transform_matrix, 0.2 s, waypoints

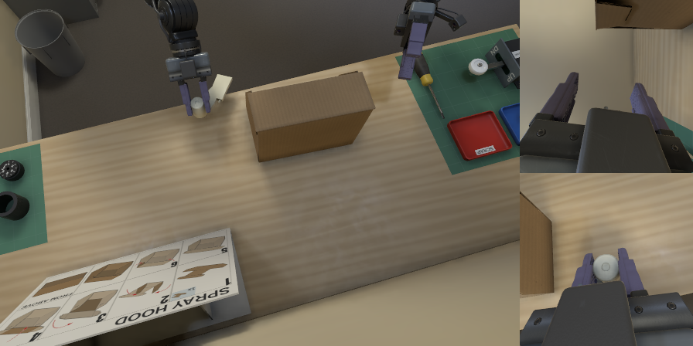R 322 -143 73, 71 22 -67, 29 -96 0, 33. L 217 323 170, 98 -17 -8, -5 17 -98, 75. Base. Camera 727 55 819, -33 -4 -94, -11 99 -1
right matrix: 0.642 0.289 0.710 0.322 0.192 -0.957 0.216 -0.143 0.743 -0.002 -0.670 0.073; gripper: 0.033
left matrix: -0.182 -0.050 0.982 0.217 -0.971 0.169 -0.171 0.323 -0.158 -0.984 -0.079 0.170; gripper: 0.075
base: 0.000 0.000 0.000

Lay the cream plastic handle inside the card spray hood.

right matrix: 0.643 0.285 0.711 0.252 0.190 -0.958 0.213 -0.074 0.742 -0.001 -0.670 0.068; gripper: 0.000
left matrix: -0.183 -0.050 0.982 0.217 -0.970 0.169 -0.172 0.323 -0.158 -0.984 -0.079 0.169
